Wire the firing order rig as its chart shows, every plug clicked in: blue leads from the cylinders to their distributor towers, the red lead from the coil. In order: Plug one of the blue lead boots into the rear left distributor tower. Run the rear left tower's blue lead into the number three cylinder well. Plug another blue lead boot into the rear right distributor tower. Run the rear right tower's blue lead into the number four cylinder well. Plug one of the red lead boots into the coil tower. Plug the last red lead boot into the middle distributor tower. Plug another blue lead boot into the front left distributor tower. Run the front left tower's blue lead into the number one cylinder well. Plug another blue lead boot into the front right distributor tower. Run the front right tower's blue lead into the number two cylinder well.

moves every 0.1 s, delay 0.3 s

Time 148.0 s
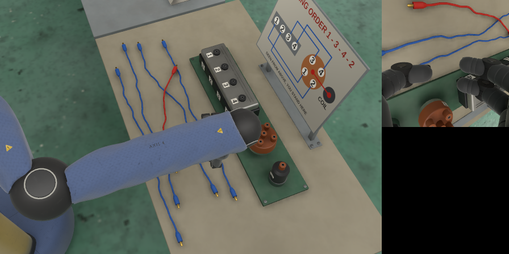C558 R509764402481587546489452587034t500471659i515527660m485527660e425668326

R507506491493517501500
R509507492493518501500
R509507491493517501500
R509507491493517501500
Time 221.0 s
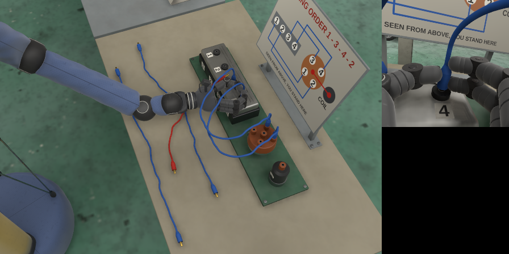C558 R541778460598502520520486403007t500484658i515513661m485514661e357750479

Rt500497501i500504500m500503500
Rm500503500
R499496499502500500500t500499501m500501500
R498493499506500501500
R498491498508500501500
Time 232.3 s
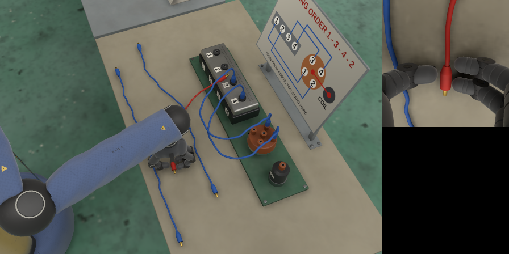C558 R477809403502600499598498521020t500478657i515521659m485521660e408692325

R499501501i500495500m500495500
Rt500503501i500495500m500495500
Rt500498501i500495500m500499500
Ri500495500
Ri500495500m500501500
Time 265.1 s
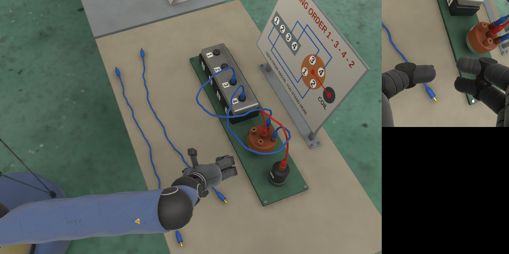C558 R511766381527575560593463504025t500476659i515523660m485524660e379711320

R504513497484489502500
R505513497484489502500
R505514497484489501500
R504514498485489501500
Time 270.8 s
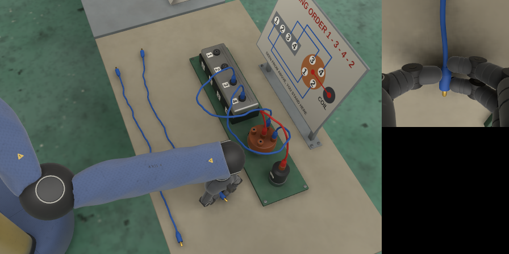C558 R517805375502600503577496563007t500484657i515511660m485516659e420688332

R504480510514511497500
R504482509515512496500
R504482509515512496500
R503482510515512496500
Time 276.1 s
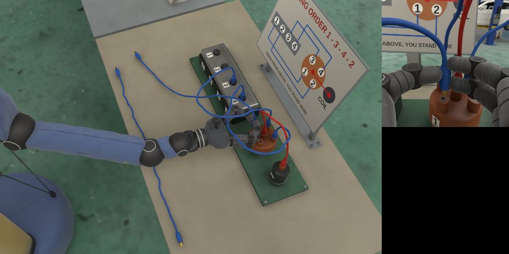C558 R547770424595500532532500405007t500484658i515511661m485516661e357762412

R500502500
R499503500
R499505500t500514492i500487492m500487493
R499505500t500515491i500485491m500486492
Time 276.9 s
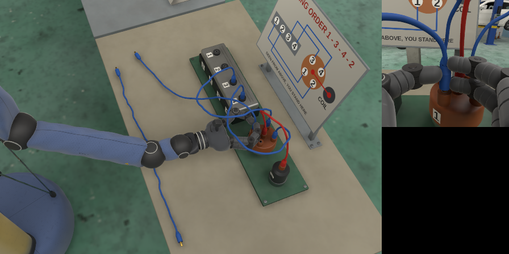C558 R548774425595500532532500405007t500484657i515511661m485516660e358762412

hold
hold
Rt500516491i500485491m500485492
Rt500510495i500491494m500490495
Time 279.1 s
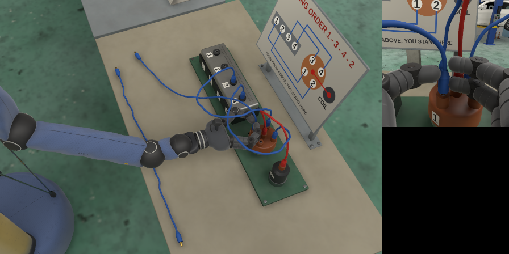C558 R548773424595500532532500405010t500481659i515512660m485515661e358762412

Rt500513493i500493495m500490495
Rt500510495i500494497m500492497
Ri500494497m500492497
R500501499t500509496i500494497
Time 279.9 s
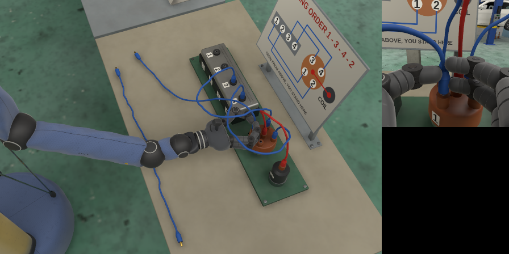C558 R548773424595500532532500405005t500484658i515509659m485515660e358762412

R500510500t500516491i500488494m500485493
Rt500516490i500488493m500484492
R499505499
R499500499t500517490
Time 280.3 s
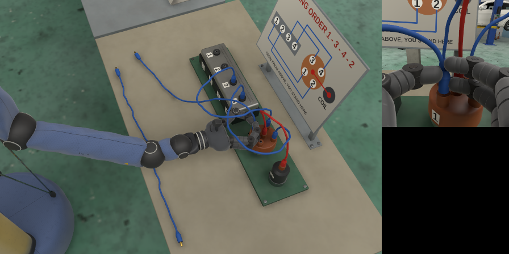C558 R548774424595500532532500405004t500485658i515507659m485515660e358762411

R499497499
R499497499m500484492
hold
hold
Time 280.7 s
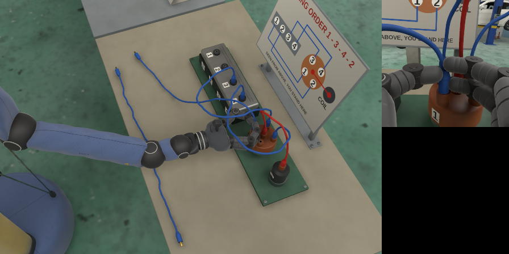C558 R548774424595501532532500405003t500485658i515506659m485515660e358762411

R499497499t500516490i500489493
Rt500509494i500497496m500491495
Rt500497500i500509500m500502499
Rt500490502i500516501m500508500
Rt500490502i500515501m500509500
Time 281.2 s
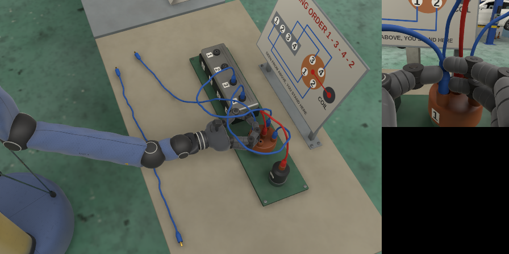C558 R548774424595501532532500405003t500485658i515506659m485515660e358762411

Rt500492500i500510501
Rt500498499i500503500m500503500
hold
Re505499507
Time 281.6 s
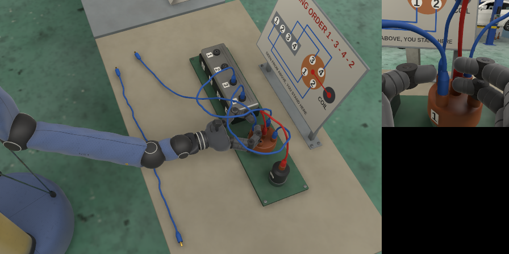C558 R548774424595500532532500405024t500476660i515522660m485522660e358762411

Re507499518
Re509499526
Re510499527
Re511498527
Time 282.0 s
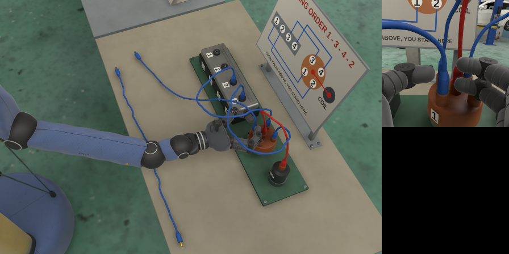C558 R548774424595500532532499405026t500475658i515523660m485524660e358762412

Re512496527
Re513495526
Re513495526
R499498499e514494525
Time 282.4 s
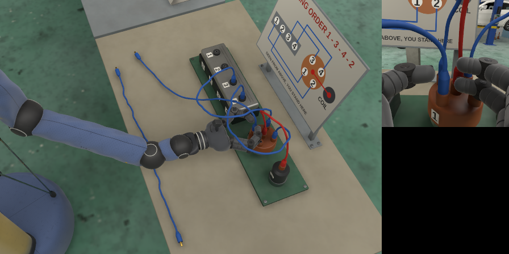C558 R548774424595500532532499405026t500475658i515523660m485524660e361762424

R498498499e512495521
R494497498e505497511
R488496496
R480494492
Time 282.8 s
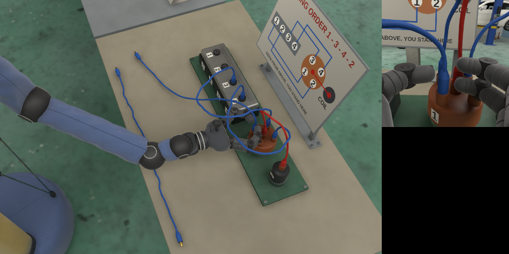C558 R548774424595500532532499405026t500475658i515523660m485524660e365760436

R470494489
R461492486501500500500
R455492485501501501500
R452491483502503503500e463504509
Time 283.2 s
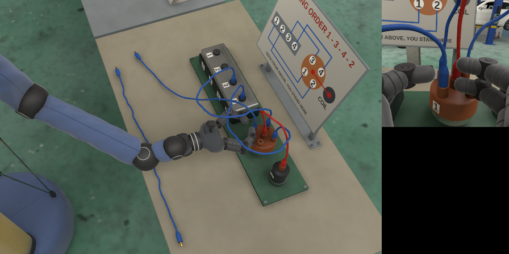C558 R542772422595501532532499405026t500475658i515523660m485524660e362760440

R450490485503504506500e461502517
R451489489504506509500e461499525
R454489497504509512500e463495534
R459490509505510513500e467490546
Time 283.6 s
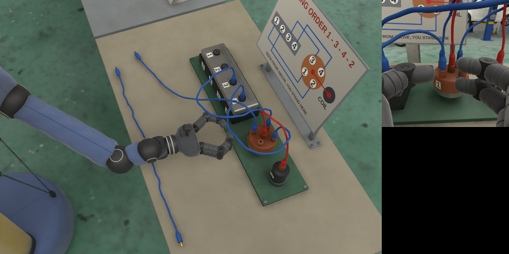C558 R522769416596504529529503404026t500475658i515523660m485524660e346763442

R463492521506510514500e472484556
R468495534506511515500
R471496542506511516500m500499500
R473497543506511515500
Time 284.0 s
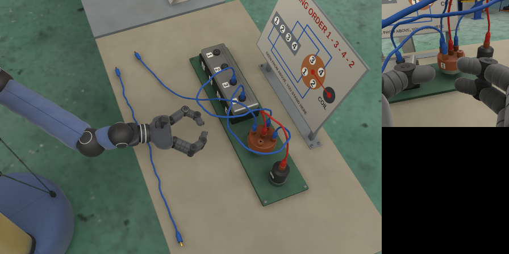C558 R505766415596518519517512402026t500475658i515523660m485524660e329761456

R474497542505511514500
R475497541505510514500e491452575
R476497540505510514500
R476498540505510515500
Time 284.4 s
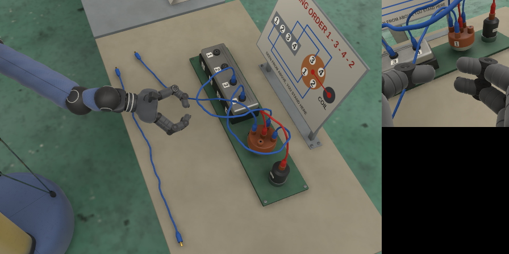C558 R491765434591540506496523403026t500475658i515523660m485523660e318749485

R475499541505510515500
R475499542505510515500
R475500543505510516500e517432560
R476503544506511517500e522430556
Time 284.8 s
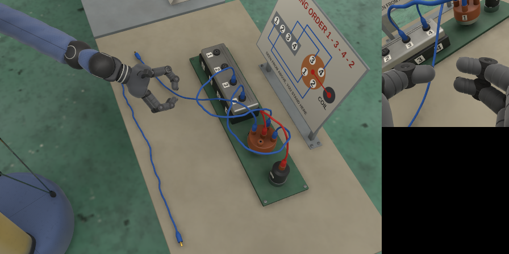C558 R480765451582557497478528406025t500475658i515523660m485523660e314729514

R476508546506511517500e523432547
R476511546505511518500
R476513545505511518500
R477515545506511518500
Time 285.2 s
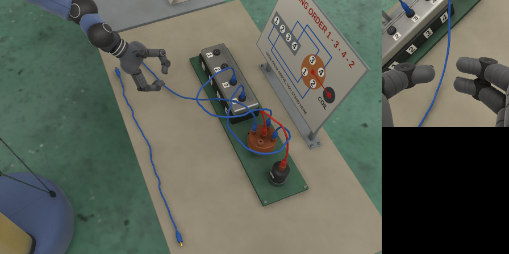C558 R469766469567573492458529414025t500475658i515523660m485523660e316703537

R478516545506510517500
R478515544506510517500
R478515545506511517500e528471511
R478515545506511517500e529476508
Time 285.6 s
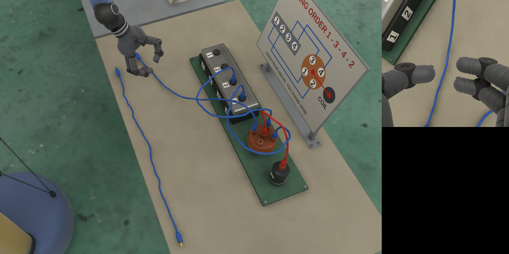C558 R459773489547588489439523424025t500475658i515523660m485523660e323680550

R478516544507510517500e532479506
R479517543507510517500e534480505
R480519539506509516500e535484503
R483520533505508513500
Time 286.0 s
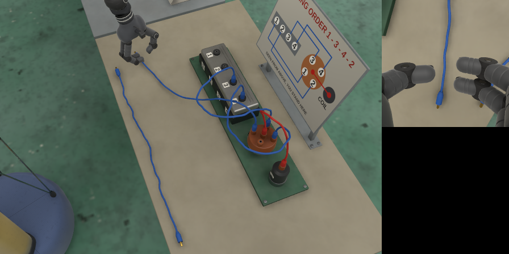C558 R449781508524597492424513437025t500475658i515523660m485523660e331667555

R487520525504506510500
R491518516503503507500
R495514507
R498508501501501501500
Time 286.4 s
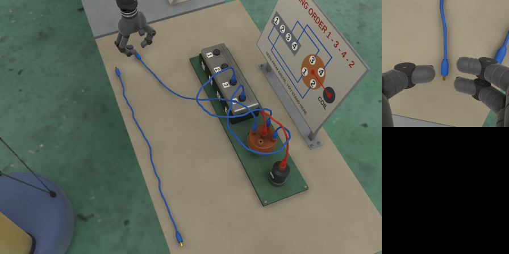C558 R440791524503600497415501448025t500475658i515523660m485523660e342661556

R499502500
hold
R499499499
hold
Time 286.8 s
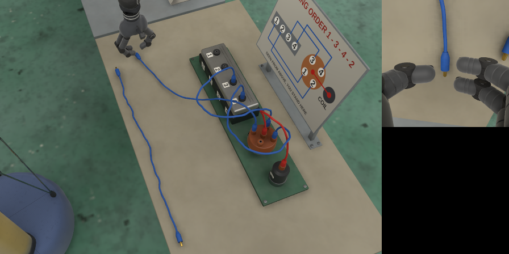C558 R439797527499600498413498450025t500475658i515523660m485523660e346662555

hold
R500502499500499500500t500502500i500498500m500499500
R500508498500498500500t500502499m500498499
R499514497500497499500t500502500m500499500
R499518497500497499500t500503499i500498499m500498499
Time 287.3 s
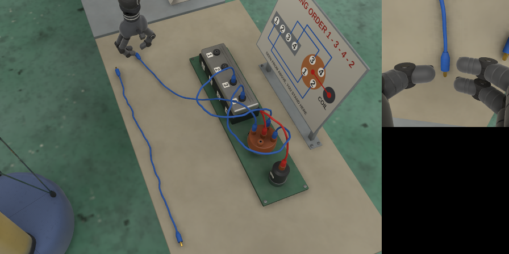C558 R439797527499600499413498450025t500475658i515523660m485523660e346663555

R500518499t500499500i500500501m500501500
R500516498500499500500t500500501m500500501
R499511499t500499501
R499506499
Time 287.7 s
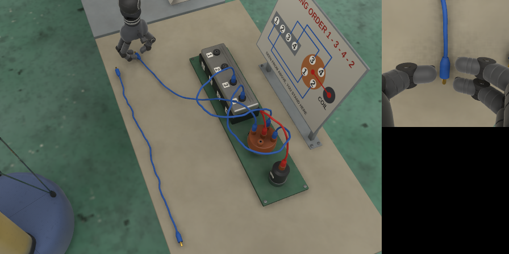C558 R439803527499600498415498447021t500478658i515521660m485521660e346667554

hold
hold
hold
Rt500505500i500495500m500495500
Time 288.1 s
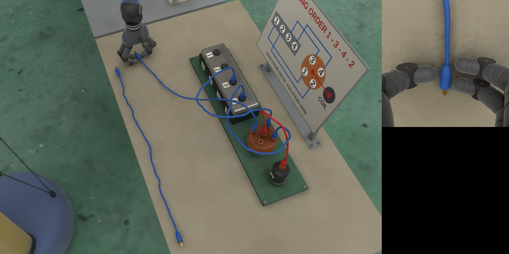C558 R439808527499600498416498446022t500478658i515521660m485521660e347671552

hold
Ri500495500m500495500
Rt500503501i500496501m500496501
Rt500497501i500496501m500501501
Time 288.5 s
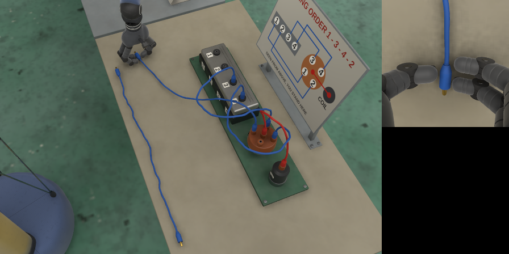C558 R439808527499600498416498446017t500480658i515519660m485519660e347671552

Ri500495500
Rt500499500i500500499m500499500
R499501499t500507498i500496498m500494498
Rt500513494i500492495m500489495
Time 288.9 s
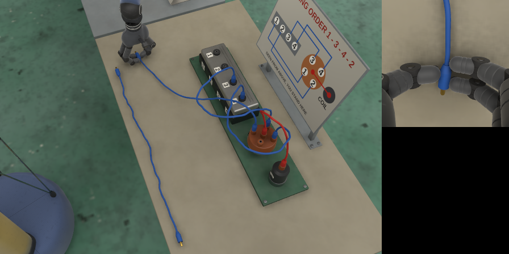C558 R439808526499600498416498446012t500481658i515514660m485516660e347671552

Rt500517491i500487493m500486493
R499498499m500486493
R500494499
R501488499499499498500t500515491
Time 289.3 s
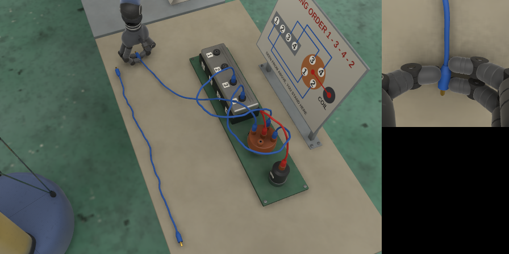C558 R439809527499600498416498446009t500483657i515513659m485515659e347671552

R503481498499498496500i500487493m500486493
R506476498498496493500
R511474497496493490500
R514475497495491487500
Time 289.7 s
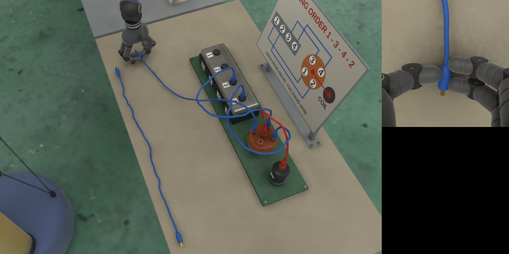C558 R440807526500600498416499445007t500484657i515513659m485515659e346670553

R517476496494491485500
R519477496494491484500
R520478495494490483500
R520479494494490483500
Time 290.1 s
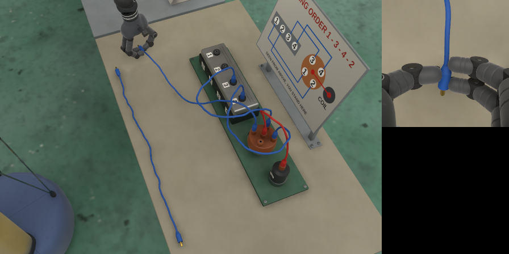C558 R445797526514599494422507437007t500484657i515513659m485514659e335669554

R521480495494490483500
R522481494494489483500e471523487
R522481494494489483500
R522480494494490483500
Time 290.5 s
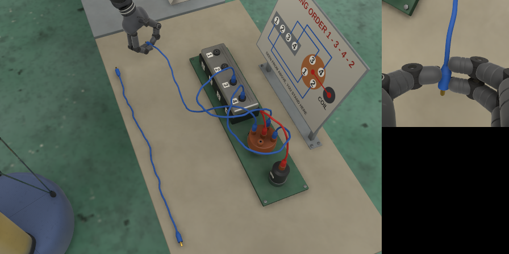C558 R455786524540591489437519425007t500484657i515513659m485514659e319675552

R522481494494490482500
R522481494495490482500
R522482494495489483500
R523483494494489483500
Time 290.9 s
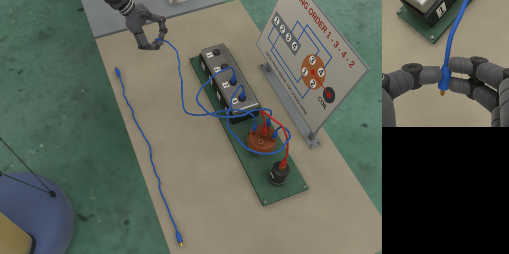C558 R466778522562578490455524414007t500484657i515513659m485514659e308684546

R524485493494490482500
R525488492495490482500
R527492493495489483500
R528496493494489483500e509539471
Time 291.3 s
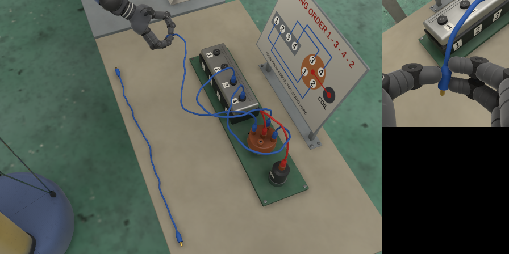C558 R477770520579561495475525406007t500484657i515513659m485514659e300698537

R529499492494489482500e514537471
R530499491495489482500
R530500491495489483500
R529499492495489483500
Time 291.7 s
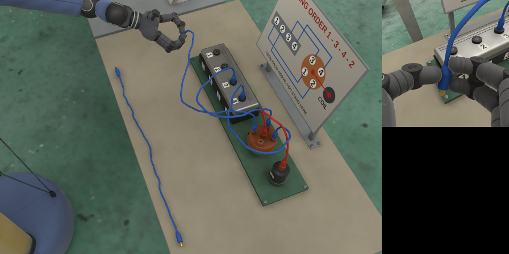C558 R489767518592540503495520402007t500484657i515513659m485514659e301714525

R529499491495489483500
R530501492495489484500
R530504494496490486500
R527506496497492489500
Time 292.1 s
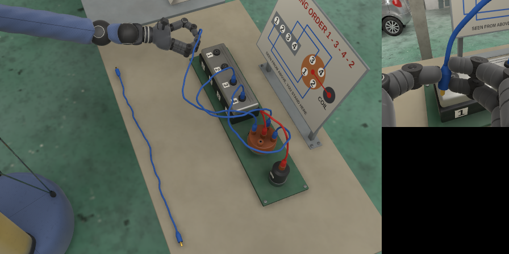C558 R502767516597518515514511402007t500484657i515512659m485514659e309731509

R523507499498495493500e533515479
R517507500499497496500e526508489
R511506501
R506503500
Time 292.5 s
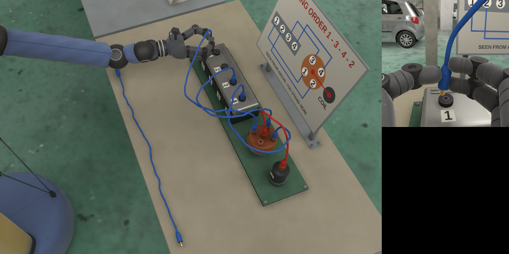C558 R515769514596502526526501404007t500484657i515512659m485514659e322745493

hold
hold
hold
hold
